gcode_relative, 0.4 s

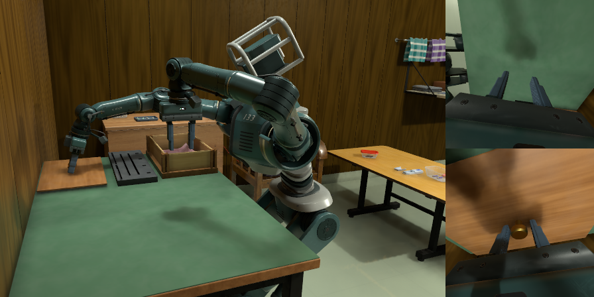R 697 -227 28, 31 0 -95, -4 100 -1, 43. L 380 181 195, 0 0 -100, 100 0 0, 46. Base. Camera 603 1159 458, -32 -91 -26, -94 33 2

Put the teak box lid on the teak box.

T1 G91 G1 X-1.4 Y0.3 Z0.1 A0.0 B0.0 C0.0 S0.1
